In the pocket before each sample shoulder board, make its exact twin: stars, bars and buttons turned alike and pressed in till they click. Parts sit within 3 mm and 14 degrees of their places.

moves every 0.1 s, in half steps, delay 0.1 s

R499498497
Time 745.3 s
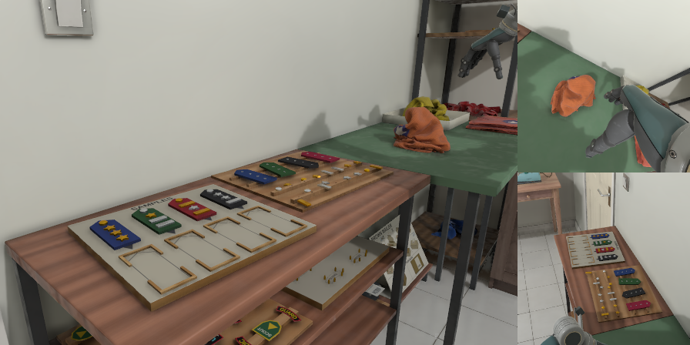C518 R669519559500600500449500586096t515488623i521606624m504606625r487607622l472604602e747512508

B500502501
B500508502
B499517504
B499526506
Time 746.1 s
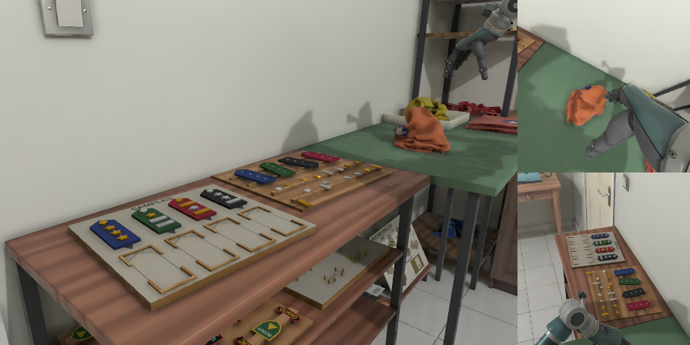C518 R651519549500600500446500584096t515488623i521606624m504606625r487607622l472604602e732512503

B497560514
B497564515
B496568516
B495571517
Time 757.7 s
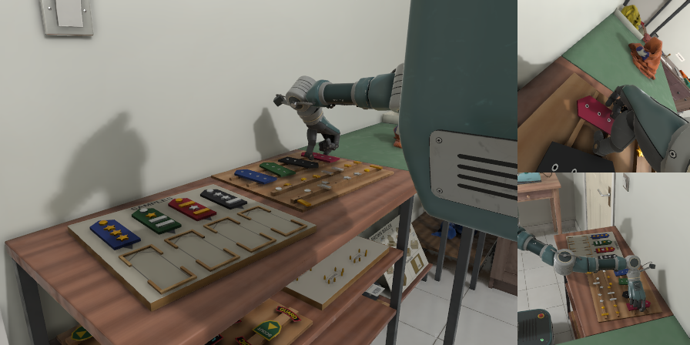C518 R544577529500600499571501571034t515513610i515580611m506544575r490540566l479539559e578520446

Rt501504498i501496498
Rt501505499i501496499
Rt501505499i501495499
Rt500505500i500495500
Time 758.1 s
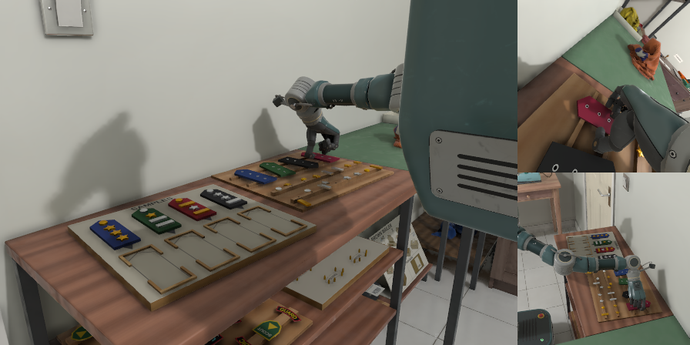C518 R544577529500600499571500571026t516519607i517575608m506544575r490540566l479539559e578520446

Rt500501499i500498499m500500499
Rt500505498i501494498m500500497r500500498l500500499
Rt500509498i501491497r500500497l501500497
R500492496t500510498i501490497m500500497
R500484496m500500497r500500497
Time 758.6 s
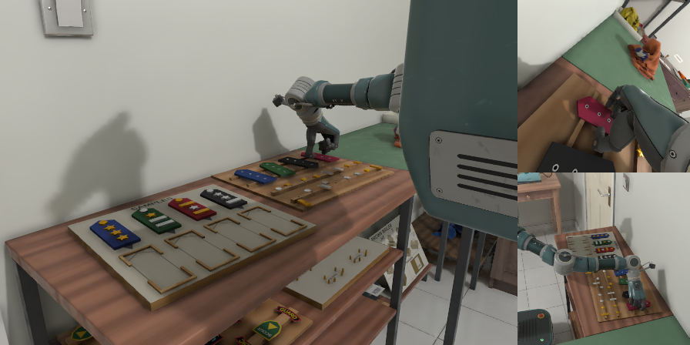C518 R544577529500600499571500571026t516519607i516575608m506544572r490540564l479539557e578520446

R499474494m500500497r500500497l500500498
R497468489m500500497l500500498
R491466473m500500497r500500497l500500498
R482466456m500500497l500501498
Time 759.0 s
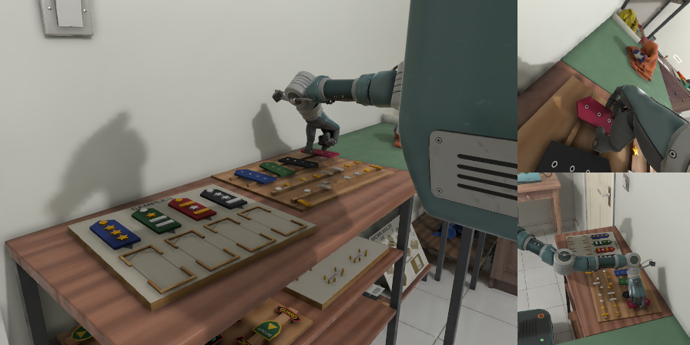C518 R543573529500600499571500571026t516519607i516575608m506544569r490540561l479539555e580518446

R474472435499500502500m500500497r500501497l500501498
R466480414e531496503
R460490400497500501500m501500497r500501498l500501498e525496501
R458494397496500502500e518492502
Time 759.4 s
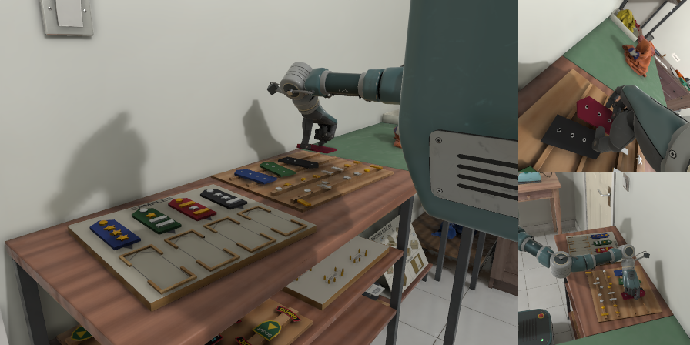C518 R538567517499600499571501571026t516519607i516575608m506544565r490541558l479540553e587518447

R456500393e508488502
R457498394496502502500m500501499r499501499l500501499e501486503
R456500393e491482504
R456498393496502502500e484470507
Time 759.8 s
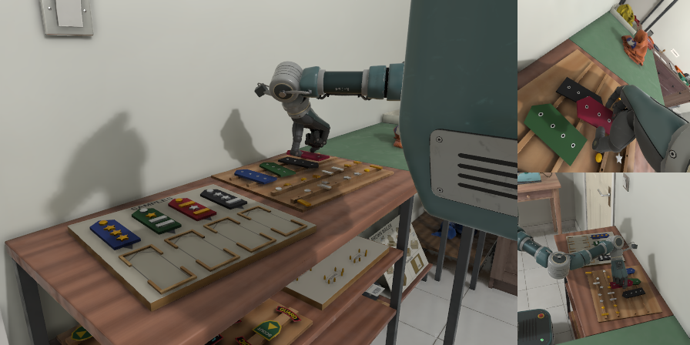C518 R529567495498600498571503570026t516519607i516575608m507544563r490541557l478541551e590515447

R454500392496500502500e477464507
R456498393496500502500e468460506
R456498393496500502500e457458504
R456498393496502502500e450456502
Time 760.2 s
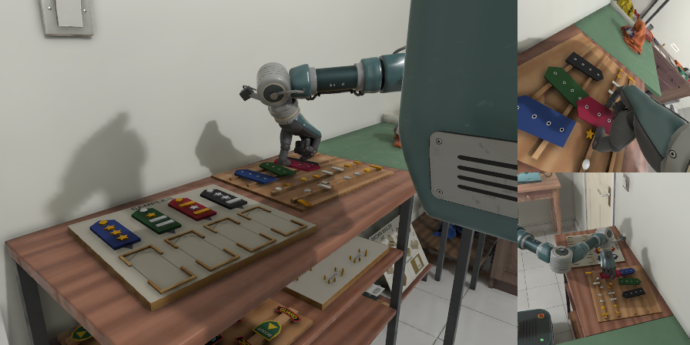C518 R520567474496600497571505570027t516519607i516575608m507545562r490542556l478542551e586509448

R456498393496502502500e444456499
R455498395e433454494
R456498393496500502500
R456500393
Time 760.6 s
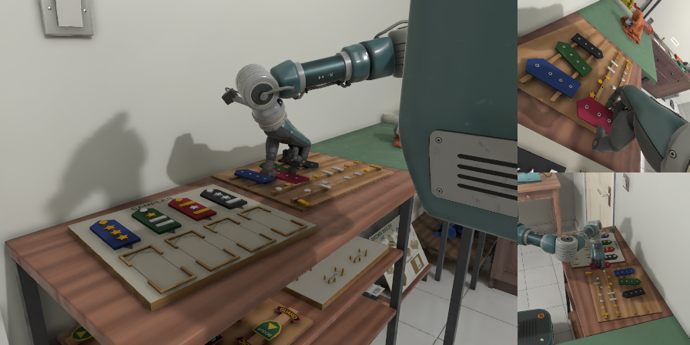C518 R511567452495600495572507569027t516519607i516575608m507545562r490542556l478542551e574500448

R457504394496502502500
R456506396
R456512393496500502500
R456516396496500502500
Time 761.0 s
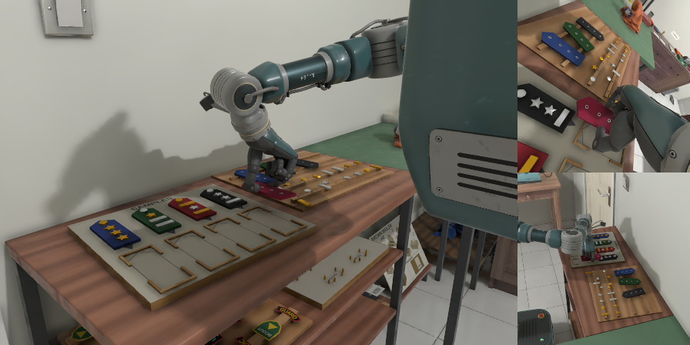C518 R502568430493600494572509569027t516519607i516575608m507545562r490542556l478542551e561501445

R463518404
R468518419
R475516438499500502500
R483514459
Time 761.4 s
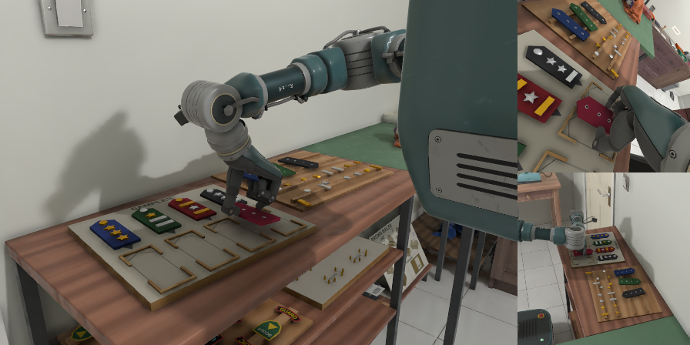C518 R493572409492599492572511569027t516519607i516575608m507545562r490542556l478542551e544507437

R492508479
R498504492
hold
hold
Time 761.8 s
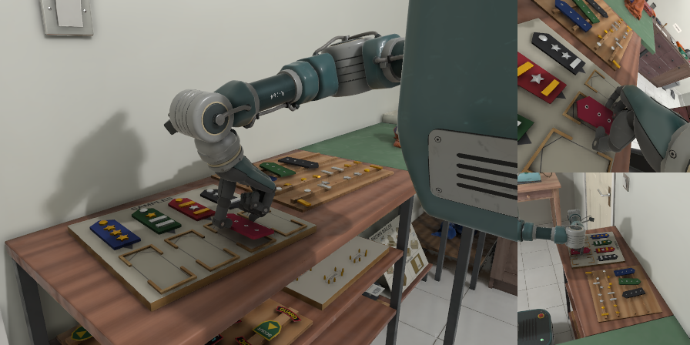C518 R492574405492599492572512568027t516519607i516575608m507545562r490542556l478542551e543508436

hold
hold
hold
hold
hold
R499500497
hold
hold
R499500497
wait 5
Re499486502
hold
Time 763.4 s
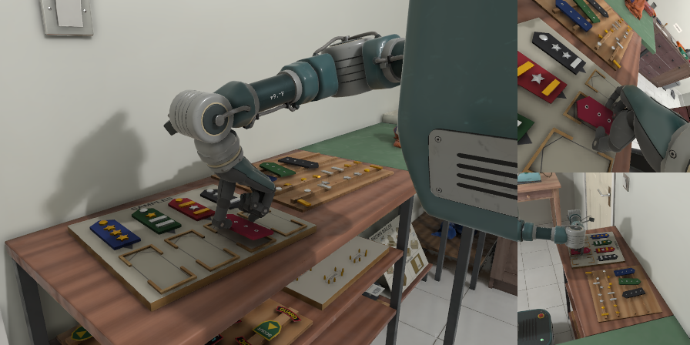C518 R491574405492599492572512568027t516519607i516575608m507545562r490542556l478542551e542508435

hold
hold
Re497494498
Re497484501
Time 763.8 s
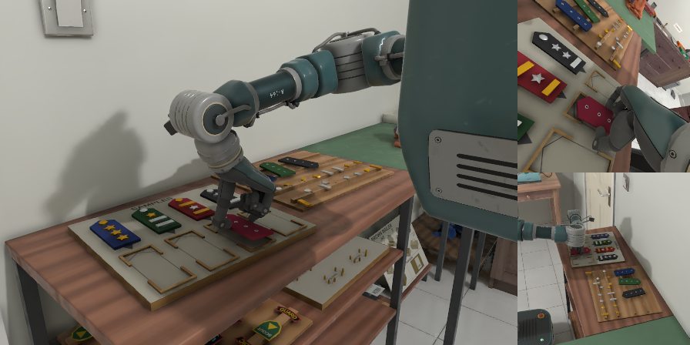C518 R491574405491599492572512568027t516519607i516575608m507545562r490542556l478542551e542507436

hold
hold
hold
hold
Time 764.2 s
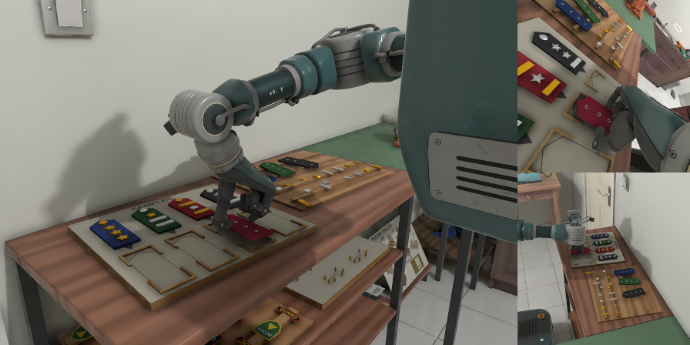C518 R491574405491599492572512568027t516519607i516575608m507545562r490542556l478542551e542505436

R497504498504500505500e498496499
R493508496506500509500e495492497
R493510496505500508500e493488496
R498508496e496482500
R504504498e497482498
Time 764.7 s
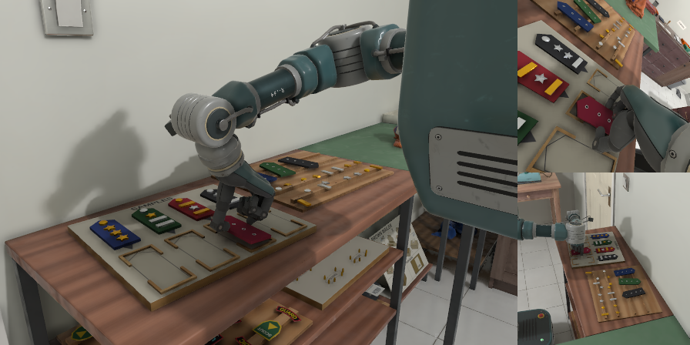C518 R490575405487599494571513569027t516519607i516575608m507545562r490542556l478542551e541503435

R507500497501500498500e493486496
R505500496506500494500e485480491
R502506497509500489500e471486482
R498504496512500488500
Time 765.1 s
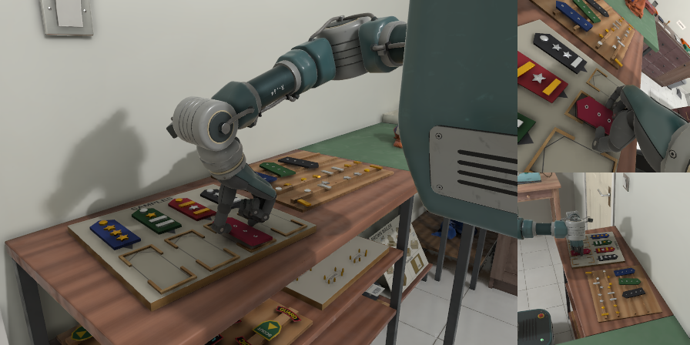C518 R491576405488599496572511569027t517518607i516574608m507545562r490542556l478542551e539499434

R498504496511500490500
hold
R498500499
hold
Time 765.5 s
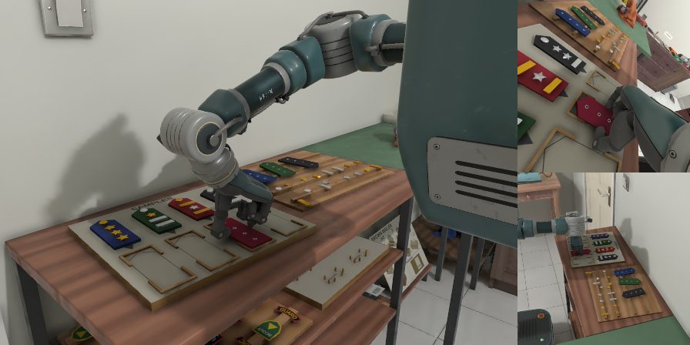C518 R491577405495600502572502569027t516518607i516575608m507545562r490542556l478542551e534498431

hold
R499500497
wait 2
Rt500505499i501495499
Rt501500500i500499500
Rt499499500i500501500
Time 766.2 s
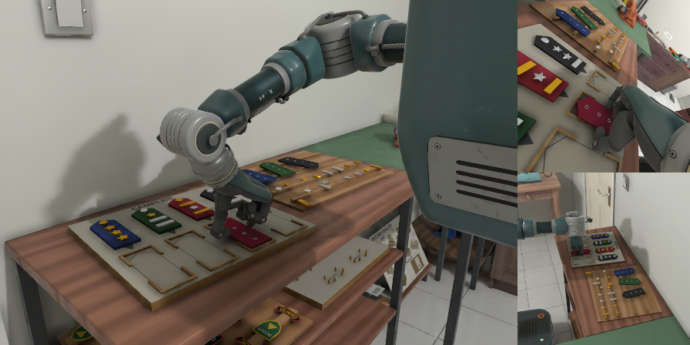C518 R491577405495600502572502569027t516518607i516575608m507545562r490542556l478542551e534499431

Rt499498501i500502500
Rt499497501i499503500
Rt500497501i499504501m500499502r500499502l500499501
Rm500499507r500499504l500498504
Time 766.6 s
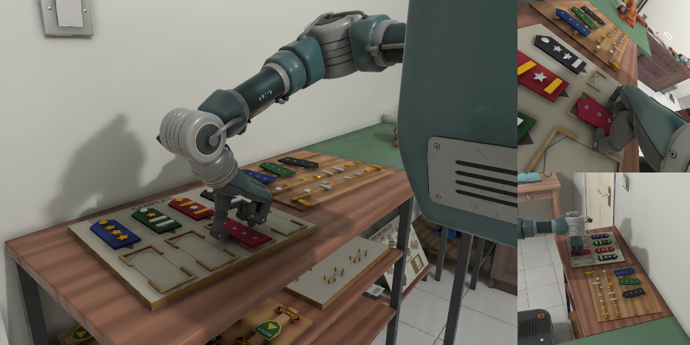C518 R491577405495600502572502569030t516516608i516577608m507545562r490542556l478542551e534499431

Rm500499508l501497504
Rm500499507r500499506l501499505
R499498497m499500505
R499496497r500500504l500500503
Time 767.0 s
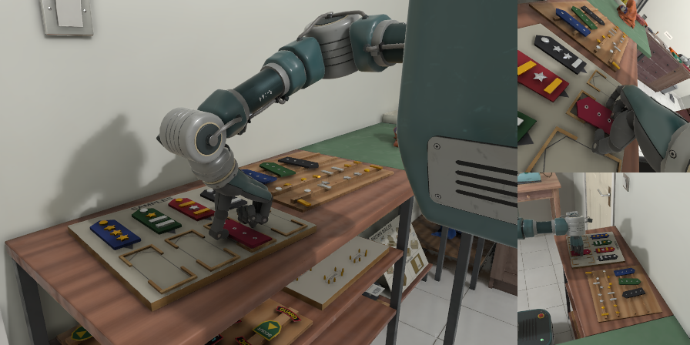C518 R491577405495600502572502569032t516515608i516579609m507543571r490540562l478539556e534499431

R499494497m500500502r500500502
R501492498r500500502l500500502
R501490498m500500501
R501484498l501500501
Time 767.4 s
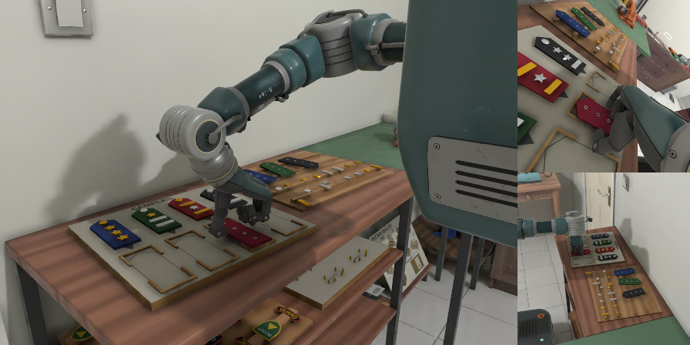C518 R491576405495600502572502569032t516515608i516579609m506543574r490540565l478539559e534498431

R500478500e503476502
R502472513e504460500
R502470532e513456506
R505474557499500497500
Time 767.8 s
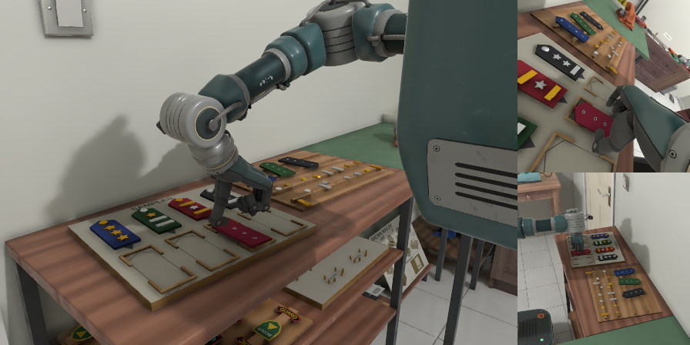C518 R491571407495600503572502569032t516515608i516579609m506544574r490540566l479539559e535493431

R506480581e545488530
R508490601499498497500e553500535
R507494610
R508498613499498497500
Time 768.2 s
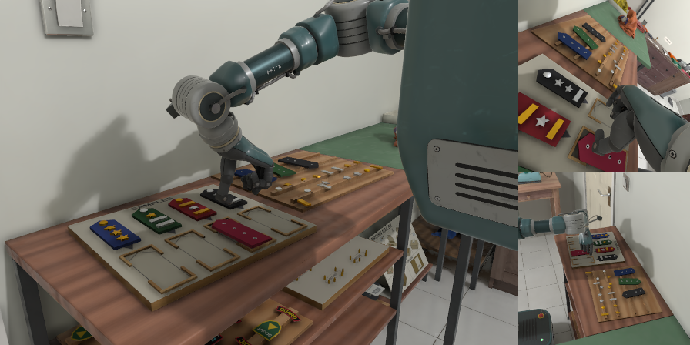C518 R492567429496600501571502570032t516515608i516579609m506544574r490540566l479539559e546489438

R508500613
R507500615501498498500
R509502616501498498500
R509504616501498498500
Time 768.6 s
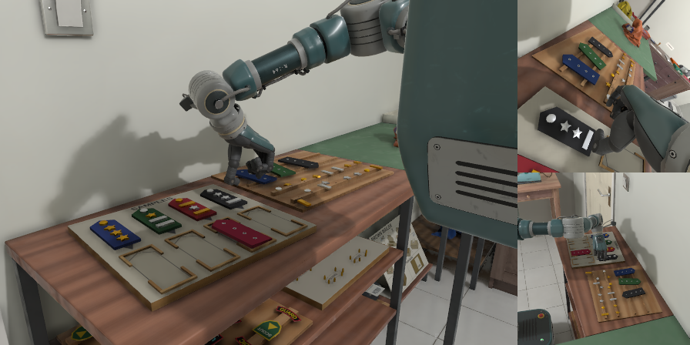C518 R494568450498600501571501571032t516515608i516579609m506544574r490540566l479539559e551489441

R508506613501498498500
R507510607501498498500
R507512596
R505510576500498500500
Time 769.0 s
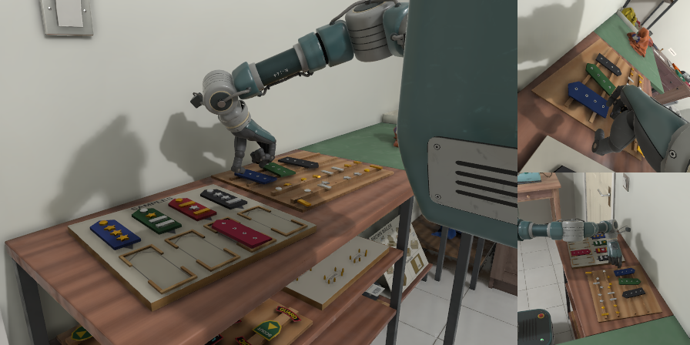C518 R496569474500600500570500571032t516515608i516579609m506544574r490540566l479539559e555491442

R504506551
R501506529
hold
hold
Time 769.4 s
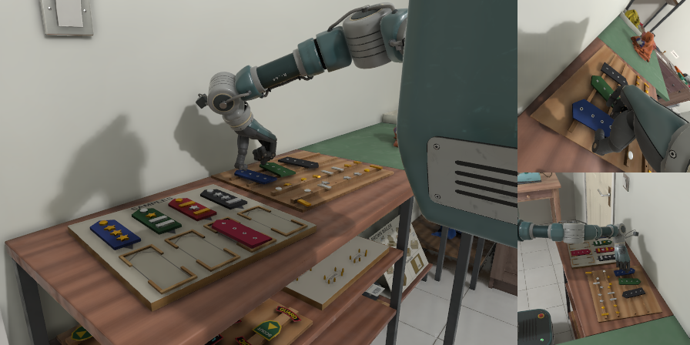C518 R496571484500600499569501572032t516515608i516579609m506544574r490540566l479539559e554494442

R499498497
hold
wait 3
R500498496501500498500
hold
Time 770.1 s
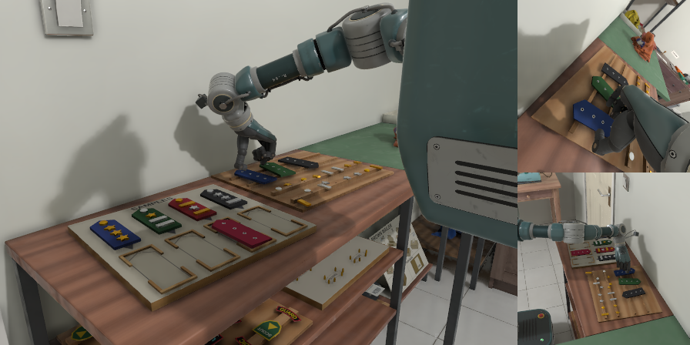C518 R496571484500600500569501572032t516515608i516579609m506544574r490540566l479539559e554495442

hold
hold
R499506497
R499512497
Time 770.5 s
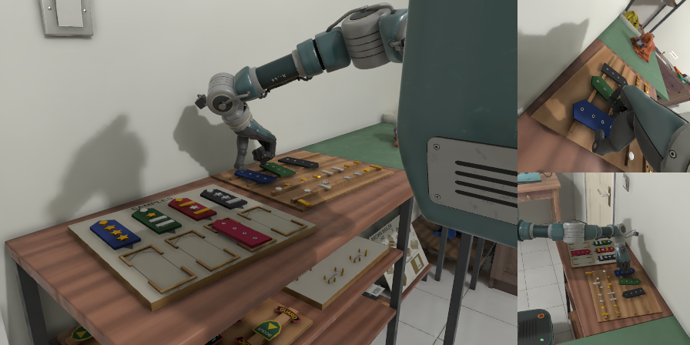C518 R496571484500600500569500572032t516515608i516579609m506544574r490540566l479539559e553495442

R499518497
R499520497
R500520496
R500514496
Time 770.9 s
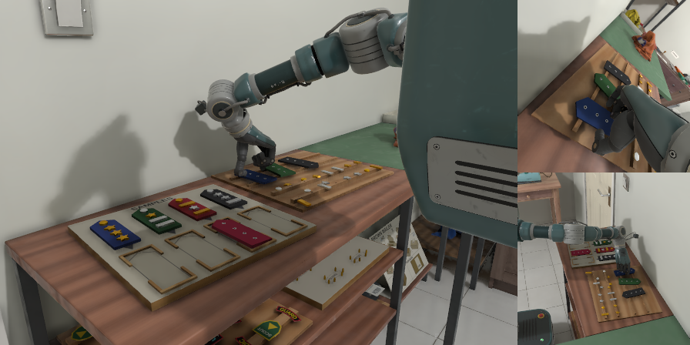C518 R496576484500600500569500572032t516515608i516579609m506544574r490540566l479539559e552497442

hold
R499502497
hold
hold
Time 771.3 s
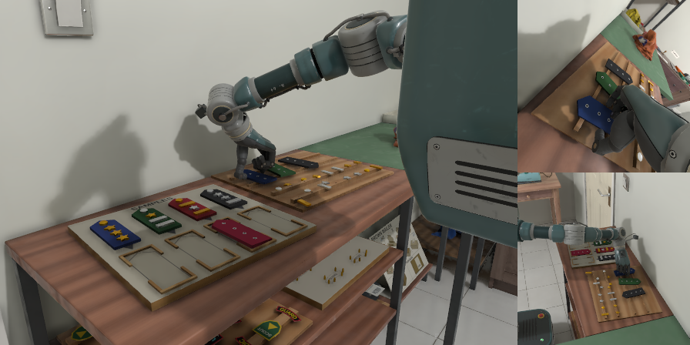C518 R496577484500600500569500572032t516515608i516579609m506544574r490540566l479539559e552498441

Rt500503498i500497498
Rt501505498i501495499
hold
Rt501505499i501495500
Rt500502500i500499500
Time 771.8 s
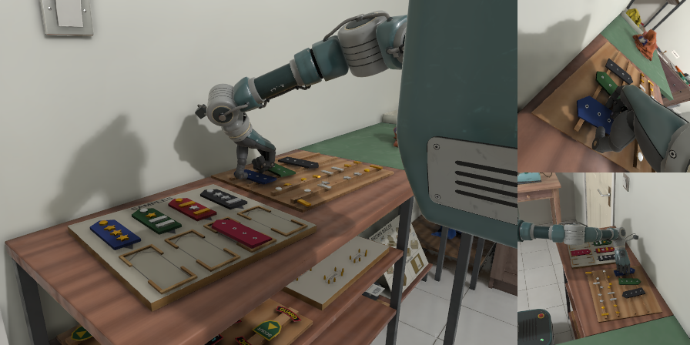C518 R496577484500600500569500572026t517518606i516575608m506544574r490540566l479539559e552498441

Rt500503500i501496499m500500499r500500499
Rt500507498i501492497m500500497r500500497l500500497
Rt500509497i501490496
Rm500500497r500500497l501500497
